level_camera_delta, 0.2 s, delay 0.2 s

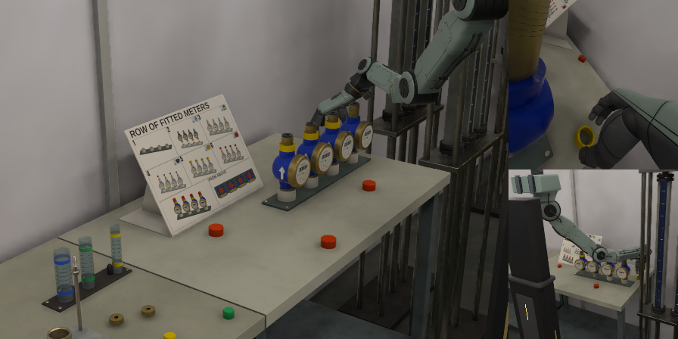R 258 897 2575, 0 100 0, -100 0 9, 56, tips 19 19 149, 30 94 151, 8 94 150, -14 48 79. Base. Camera 941, 0 37 93, 100 0 0

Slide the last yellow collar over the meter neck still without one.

R500524500499500501483t500508500i500489500m500490500r500501500 B500500500
